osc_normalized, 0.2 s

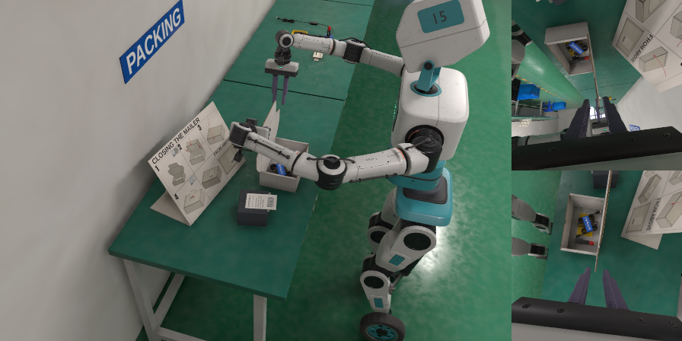R 606 -172 233, -1 21 -98, 100 -1 -1, 28. L 605 126 303, -1 -85 -53, 100 -1 1, 32. Base. Camera 242 1422 1341, 21 -70 -68, -96 -28 0

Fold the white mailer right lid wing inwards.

[-0.003, 0.009, -0.048, -0.005, -0.009, 0.000, 0.56, 0.010, -0.066, -0.041, 0.001, 0.022, 0.000, 0.50, 0.000, 0.000, 0.000]
